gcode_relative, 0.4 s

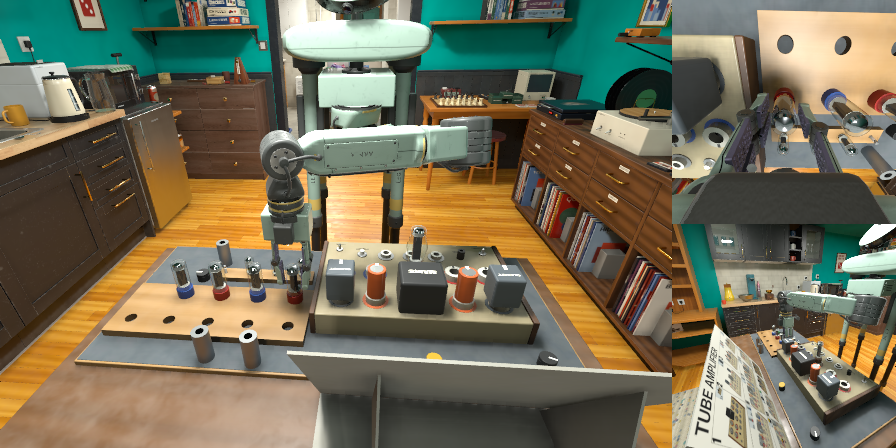R 640 -128 89, 0 0 -100, -4 -100 0, 37. Base. Camera 1203 -13 514, -88 -4 -48, -4 100 -2

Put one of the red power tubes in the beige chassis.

G91 G1 X0.5 Y-0.5 Z0.2 A0.0 B0.0 C-0.2 S1.5
